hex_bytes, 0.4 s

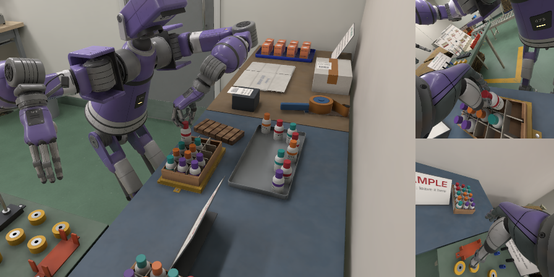R -379 467 647, 0 100 0, 40 0 -92, 96, tips 15 -12 123, 21 106 124, 4 106 125, -13 107 122. L -92 585 1043, 0 100 0, 95 0 33, 16, tips 15 -31 124, 24 -62 125, 6 -63 125, -10 -42 56. Base. Camera 741, -1 53 85, 100 2 0

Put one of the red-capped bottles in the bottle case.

80080080080080080000080080080080080080080080080080080080080E81B8688417C2801FC2800800800800800800800800800800800800800800800
